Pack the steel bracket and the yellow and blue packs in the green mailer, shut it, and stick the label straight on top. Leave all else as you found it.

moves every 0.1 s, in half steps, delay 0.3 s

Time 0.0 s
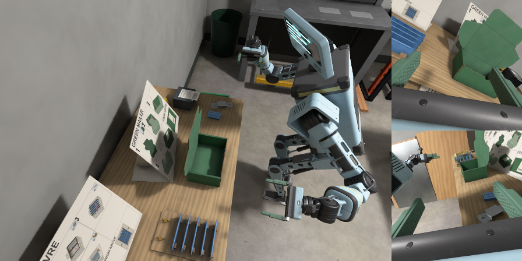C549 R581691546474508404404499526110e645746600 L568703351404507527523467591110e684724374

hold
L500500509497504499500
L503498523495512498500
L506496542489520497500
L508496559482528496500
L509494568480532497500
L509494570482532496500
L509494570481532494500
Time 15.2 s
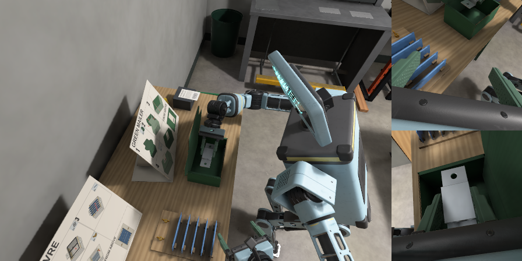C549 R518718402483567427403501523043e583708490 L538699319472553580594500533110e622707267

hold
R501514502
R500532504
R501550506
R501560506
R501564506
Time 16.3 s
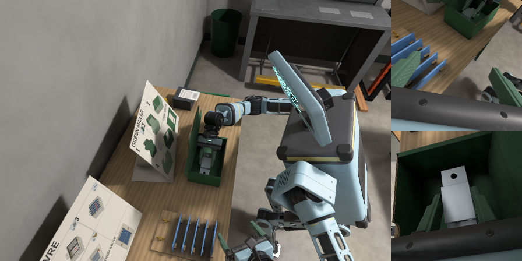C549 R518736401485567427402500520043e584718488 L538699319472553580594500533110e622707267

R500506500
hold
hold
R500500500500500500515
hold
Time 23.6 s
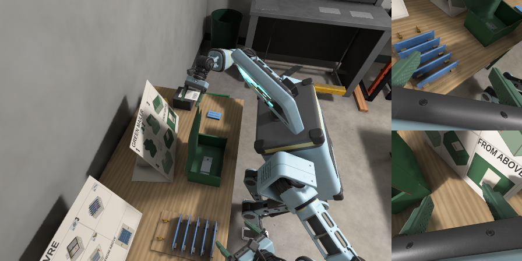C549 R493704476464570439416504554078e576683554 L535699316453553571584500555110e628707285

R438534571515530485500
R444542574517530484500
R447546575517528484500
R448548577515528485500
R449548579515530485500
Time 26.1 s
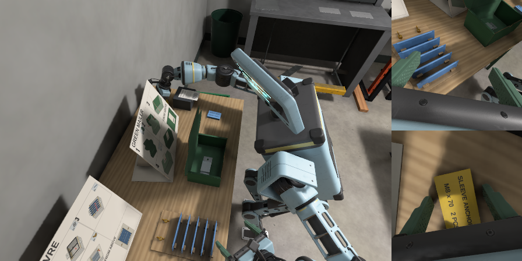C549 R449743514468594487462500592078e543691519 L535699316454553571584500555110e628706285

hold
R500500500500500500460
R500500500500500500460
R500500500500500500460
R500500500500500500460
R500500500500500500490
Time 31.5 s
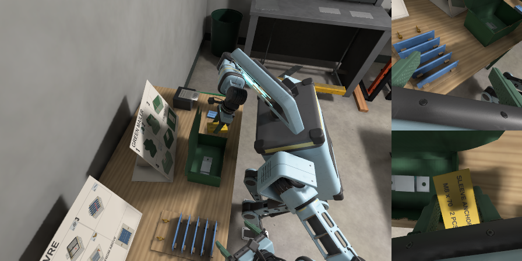C549 R528713438466594499496499600051e545671515 L535699316454553571584500555110e628707285

R459522413500524500500
R459520427500522500500
R465516446498518501500e493526436
R478510471498512501500e494530463
hold
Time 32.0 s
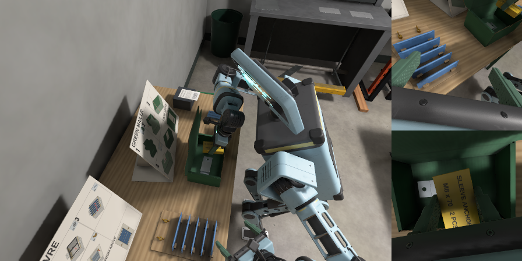C549 R521718412467594505512499599051e538671486 L535699316454553571584500555110e628707285

hold
hold
R498514501
R498534501
R498552501
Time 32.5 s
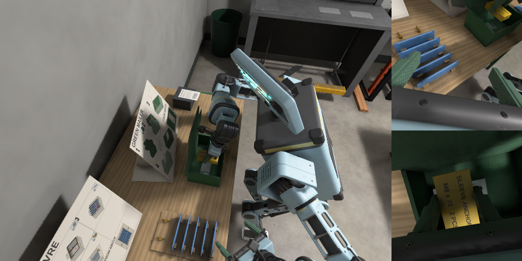C549 R516720405467594507521500598051e537675477 L535699316454553571584500555110e628707285

R499562503
R501556502
R500546500
R500530500
R500516500
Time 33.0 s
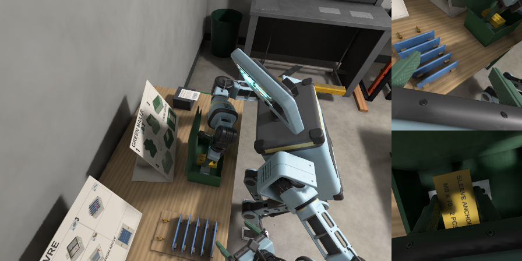C549 R516732405467594507521499598051e536682478 L535699316453553571584500555110e628707285

R500508500
hold
hold
hold
R500498500500500500515
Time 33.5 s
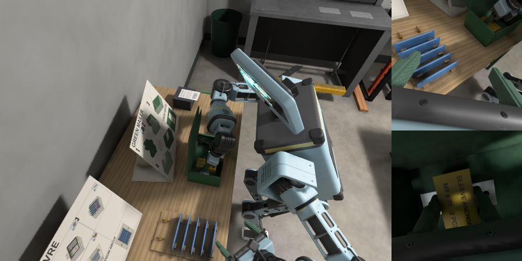C549 R516738405467594507520500598051e536685478 L535699316453553571584500555110e628707285

hold
hold
hold
hold
hold
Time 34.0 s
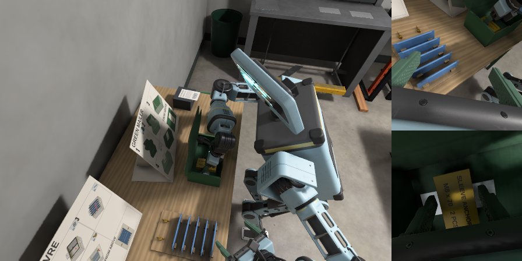C549 R516738405467594507520500598066e536685478 L535699316453553571584500555110e628707285

R502486499
R502468499
R500446500
R500428500
R501432502
R500446500e510456502
R500470500
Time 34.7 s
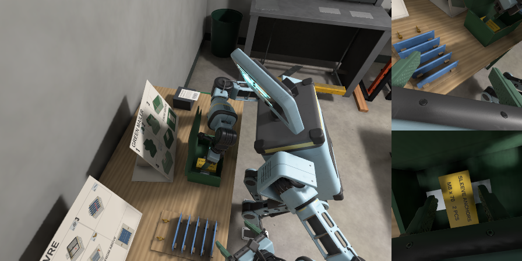C549 R516727405467594507520500598066e536679478 L535699316453553571584500555110e628707285

hold
hold
hold
B496500495
B484499482
B470497464
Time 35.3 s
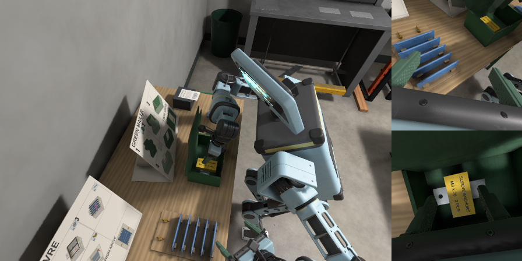C549 R516719405467594507521500598066e538673478 L535699316454553571584500555110e628707285

B457496449
B451496442
R502498499 B452496443
B460497451
B472498466
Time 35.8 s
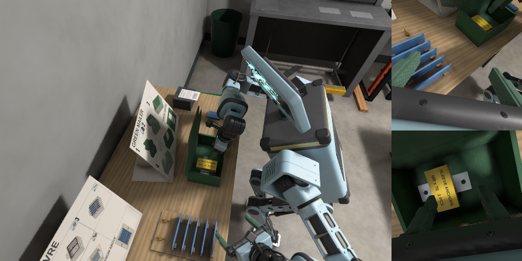C549 R526720414468594511530500595066e556673484 L536699324461553575589500546110e626707284

B488499485
hold
hold
hold
hold
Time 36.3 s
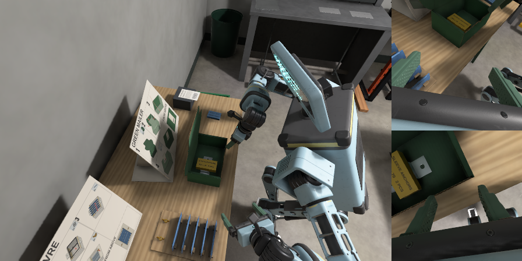C549 R547719426469594515544500590066e585673491 L543699335473553580595501532110e625707282

hold
hold
hold
R498498517499492503535
R493496538497484506500
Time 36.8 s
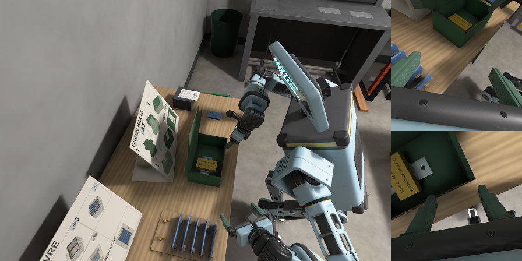C549 R545719426469594515544500590066e584673491 L542699335472553580595500532110e624707283

R487496561496476509500
R483496575495470512500
R484494581495468512500
R484492581496466514500
R484492581494466514500
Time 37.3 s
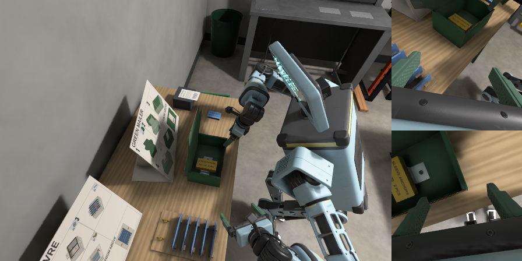C549 R544719433464593510534503594099e587674501 L541699335472553580595500532110e624707283

R486494580493466513500
R486496577495468512500
R486496573496468514500
R489498565496466514500
R490500559493466513500e557528552
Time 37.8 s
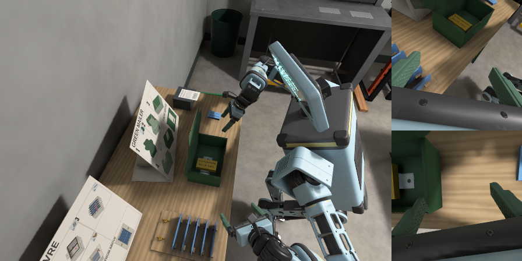C549 R539717457452587489498511599101e603683532 L541699335472553580595500532110e624707283

R492504549493466513500
R493506542495466512500
R495508539496466514500
R496508536494466514500
R498508535493466513500
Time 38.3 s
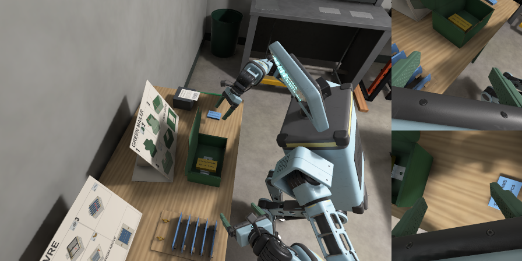C549 R537717472449581471469514594101e615690544 L541699335472553580595500532110e624707283

R496508536495466512500
R496508536496466514500
R498508535494466514500
R498508535494468514500
R498510535496466514500
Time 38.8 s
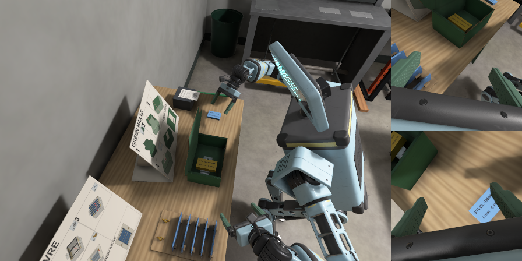C549 R535719483453572448436513576101e625701550 L541699335472553580595500532110e624707282

R500510534495466512500
R500508534495466512500
R501508536496466514500
R500508534496468514500
R500508530495474512500
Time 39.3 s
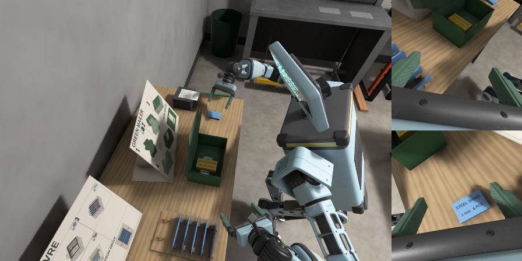C549 R535722493464563431415508551101e626708550 L541699335472553580595500532110e624707282

R500506521497480506500
R501504511499490503500
hold
hold
R500500500500500500500
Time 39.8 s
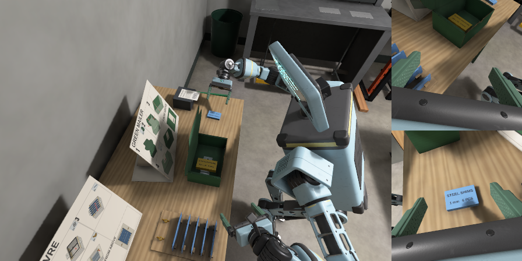C549 R535723500476557422405501530101e623710547 L541699335472553580595500532110e624707282

hold
R499502498
R497516490
R494534480e501510497
R492552472
R489562467500502500500
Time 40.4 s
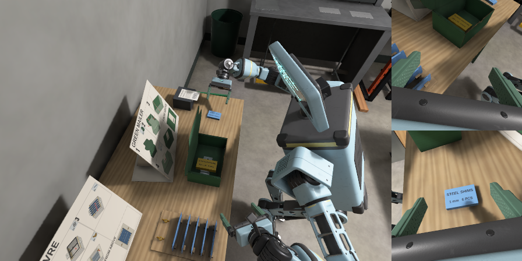C549 R535725500477557421404500529101e623711547 L542699335472553580595500532110e624707282

R489560467
R492548472
R494534480
R496522488
hold
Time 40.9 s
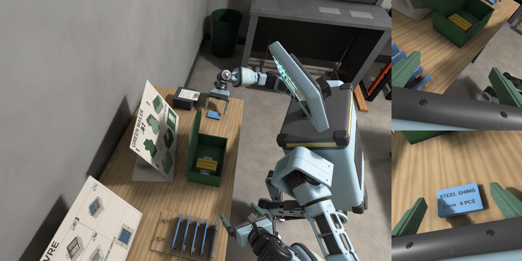C549 R533739492476557421404500529101e622718545 L541699335472553580595500532110e624707282

R499504498
R500500500
hold
R500500500500500500460
R500500500500500500460
R500500500500500500460
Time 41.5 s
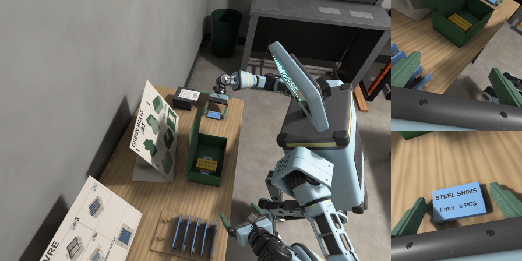C549 R532742490476557421404500529101e621719544 L541699335472553580595500532110e624707282

R500500500500500500460
R500500500500500500490
R500500500500500500490
R500500500500500500490
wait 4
R500486496
R500472487
R501456472
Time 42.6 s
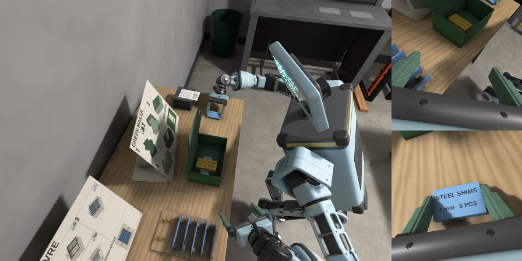C549 R532742490476557421404500529074e621719544 L541699335472553580595500532110e624707282

R502448456
R501446436500498500500
R501450420
R500454410500498500500
R502454404
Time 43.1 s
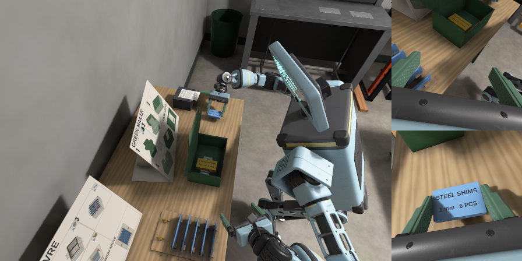C549 R532732483476557422404500529074e618715543 L541699335472553580595500532110e624707282

R501454402498498501500e459474474
R499458403e457472470
R496464403500498500500
R493468400500496500500
R485476402
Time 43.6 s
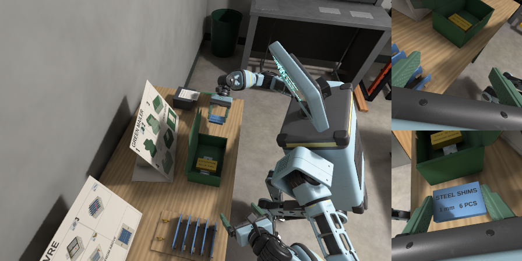C549 R532721460477557421404500527074e610710538 L541699335472553580595500532110e624707282

R478488403500498500500
R473498401500496500500
R466504400498496501500
R461508401498496501500
R463510404500496500500
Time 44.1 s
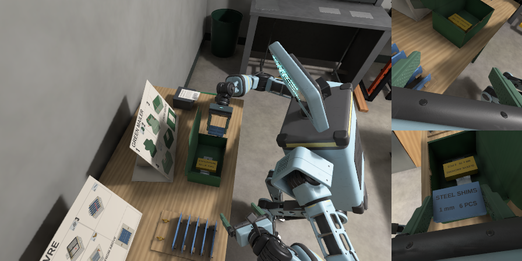C549 R529714433480558421403500525074e596704525 L541699335472553580595500532110e624707282

R471508423
R478506446
R488504473
hold
hold
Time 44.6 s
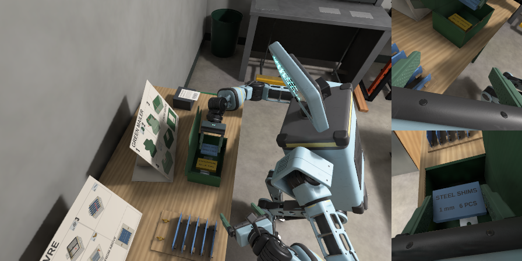C549 R520716406483557420402501521074e584702499 L541699335472553580595500532110e624707282

R499498503500498500500
hold
R500500500
R500502500
R500514500
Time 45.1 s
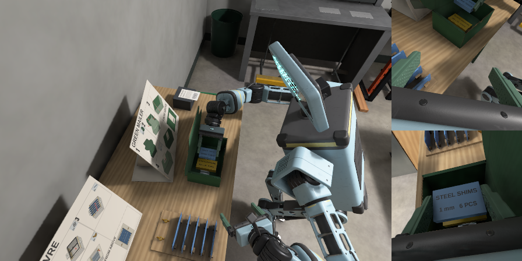C549 R518716404483557420402500520074e584702498 L541699335472553580595500532110e624707282

R501528502
R501544502
R498552501
R500548500
R500538500
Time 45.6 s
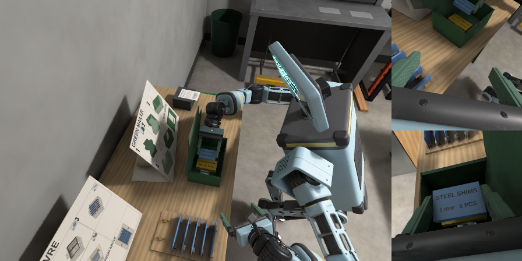C549 R519721404483557420402500520074e584706498 L541699335472553580595500532110e624707282

R500526500
R500514500
R500506500
R500502500
hold
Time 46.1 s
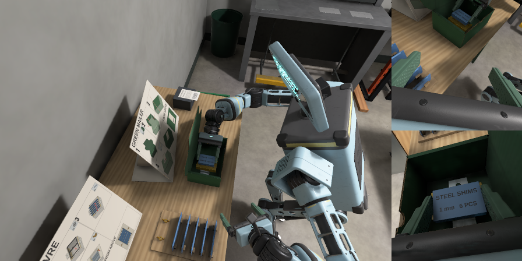C549 R518731404483557420402500520074e585711498 L541699335472553580595500532110e624707282

hold
R500500500500502500515
hold
hold
hold
hold
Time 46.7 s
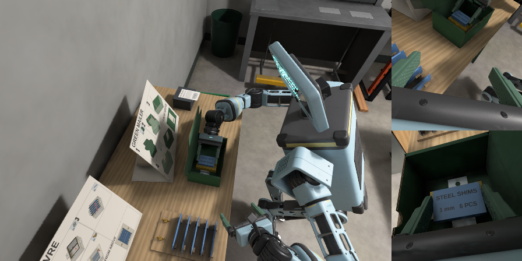C549 R518732404483557420402500521082e585711498 L541699335472553580595500532110e624707282

hold
R501484502 L481502510500504500460
R502466504 L460502523500510500460
R504446507 L437504535497516499460
R507430514 L419506545497520499460
R514420527500498500500 L413506550497520499469e386466499
R519420540 L413504550498520501500e389468508
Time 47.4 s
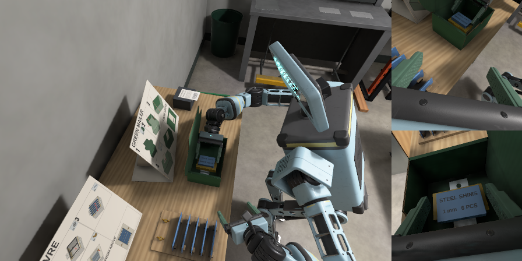C549 R519728404483557420402500521089e585709499 L537699337475553581596500529096e619706281

R524422551 L413504550498522501500e383470518
R528424558 L412506548496522502500e384472529
R529426564 L412508548496520500500
R529430568e525464552 L412506548498520501500
R526434572 L414504547498520501500
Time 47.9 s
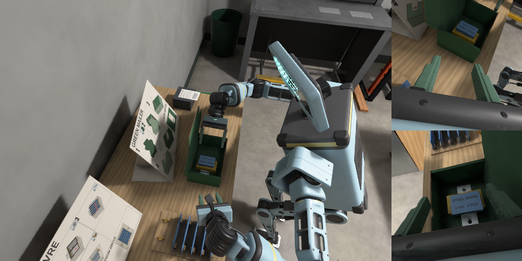C549 R523708413483557420402500521089e586699507 L515700350492554584600500509050e588698283

R522438572 L419504545498518501500
R509448570 L428502540498516501500
R494456566 L436504533498514501500
R474472554 L452502525498512501500e441492556
R453490540500500500500 L468502517498508501500
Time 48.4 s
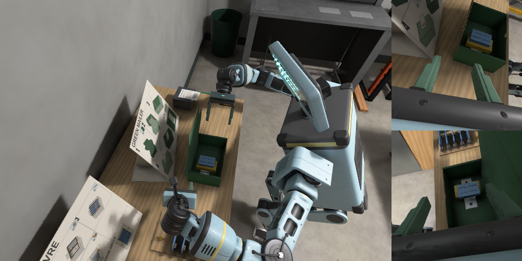C549 R530689432483557420402500521089e593690520 L491702363509556582599500489050e558690297

R432504522 L480502508
R422514507 L490500503500502500500
R428518497 L496500500
R445516495
R470510495
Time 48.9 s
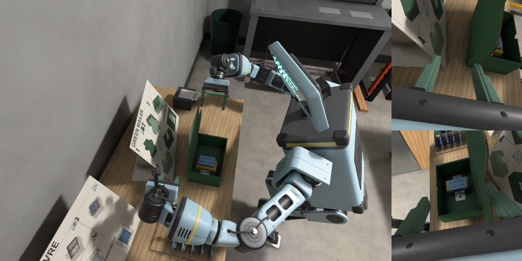C549 R518683445483557420402500521089e590685515 L479703370517557580598500479050e544687311

R490504498
hold
hold
R497508490500500500460 L507500510
R495518478500500500460 L515498519
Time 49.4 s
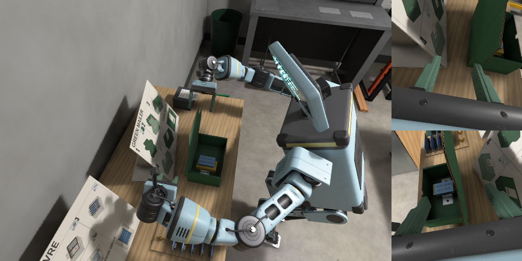C549 R509686444483557420402500521089e587684507 L479703370517557580598500479050e544687311

R493526465500500500460 L519498528
R490530460500500500462 L521498532
R491532462 L516496526
R491528466 L511496517
R494520476
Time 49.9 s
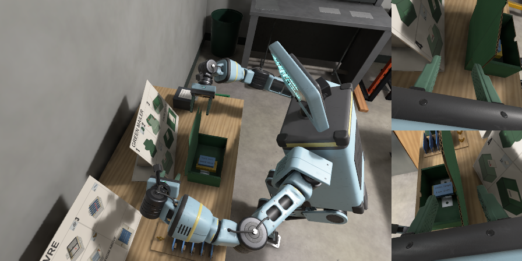C549 R508690439483557420402500521049e585686504 L482703374517557580598500479050e545688309

R496512484 L502500504
R499506494
hold
L500500500
R500500500
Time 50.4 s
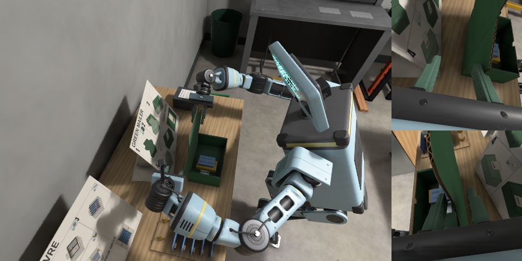C549 R506695432483557420402500520032e584689501 L485702377517557580598500479050e546687308

R500500500500502500468
hold
R500500500500500500500
hold
hold
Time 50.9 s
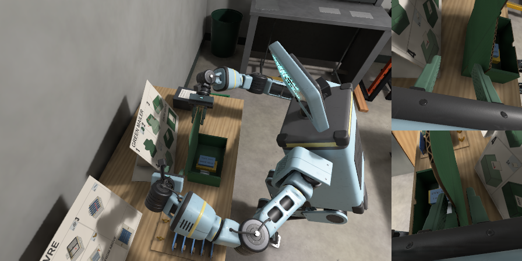C549 R506696432483557420402500521024e584689501 L485702378517557580598500479050e546687308

hold
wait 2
L513500500
L529500503
L545500508
L554500517
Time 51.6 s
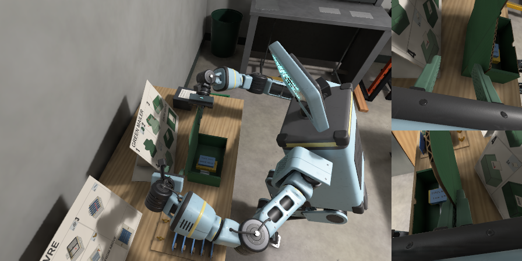C549 R506696432483557420402500521002e584689501 L485702378517557580598500479050e546687308

L554500530
L546500544
L531500551
L519500553
L506500551e480500517
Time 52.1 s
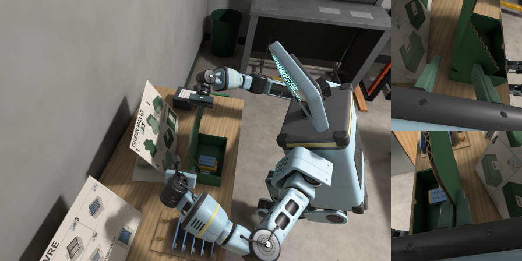C549 R506696432483557420402500520002e584689501 L497702382517558580598500479051e553689301

L497500547e476502519
L493500538
L492500524
L497500511
R499500498 L497500504
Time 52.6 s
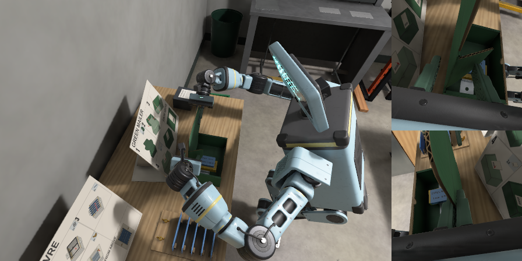C549 R506696432483557420402500521002e584689501 L501702395518558580598500478051e550689304

hold
hold
L500500500500500500460
L500500500500500500460
L500500500500500500460
L500500500500500500465
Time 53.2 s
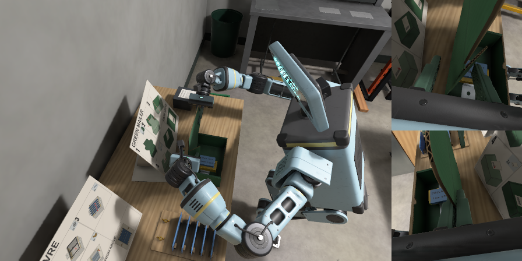C549 R506696432483557420402500521002e584689501 L500702398518557580598500479051e548688306

hold
hold
hold
hold
R500500500500500500520
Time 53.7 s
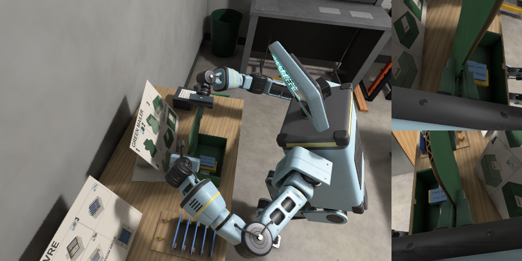C549 R506696432483557420402500521002e584689501 L500702398519557580597500477007e548688306

hold
hold
hold
hold
hold
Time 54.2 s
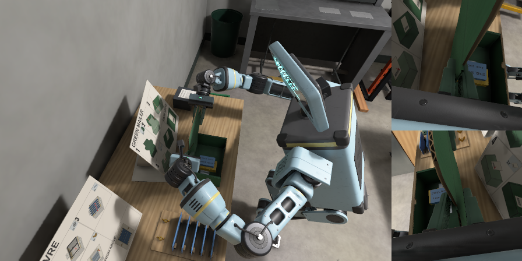C549 R506696432483557420402500521022e584689500 L500702398519557580597500478007e548688306

R501492511
R505484522
R507476535
R509470543
R498468544
R484474542
R477482533
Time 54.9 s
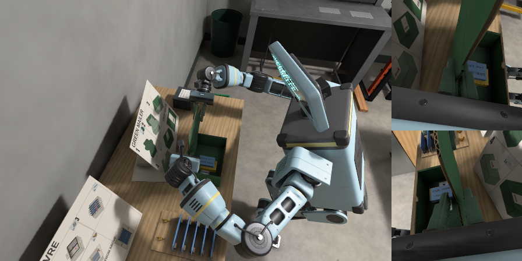C549 R507692437483557420402500521022e586687504 L500702398518557580597500478007e548688306

R478488523
R487494509
hold
hold
hold
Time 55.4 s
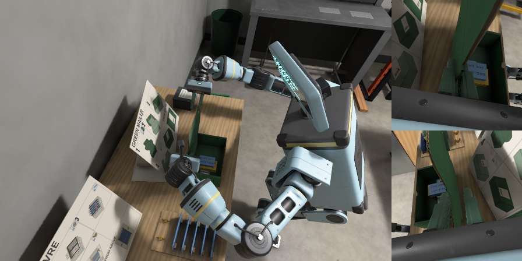C549 R503686446483557420402500521022e585681499 L500702398518557580597500478007e548688306

R504522512502502499478
R509544522504504500500
R519558533506508499500
R531560529506512499500
R541546514504518498500
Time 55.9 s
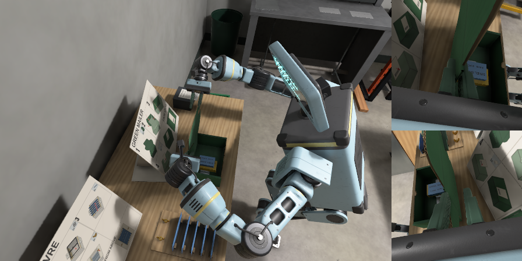C549 R503689448482558421402500522009e585684503 L500702398518557580598500478007e548688306

R546526496502524499500
R546514476502528499500
R542506460501532497500
R531502447499536498500
R521500441500536500500e505462506 L497500499500496500500
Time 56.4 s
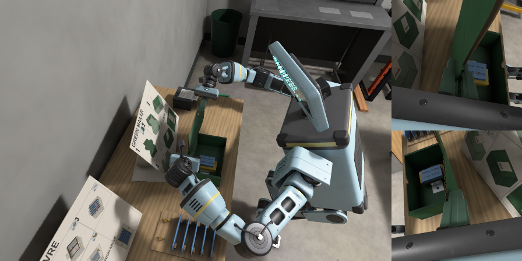C549 R511701452472561426407499536000e593694521 L500702398519557580597500477007e548688306

R516502449500528500500e502462499 L504500498501496506500
R517506459499520498500 L510502497503496514500
R520512474499512498500 L518504495506498524500
R527518486 L524504494508498532500
R529520494 L527508495508498537500
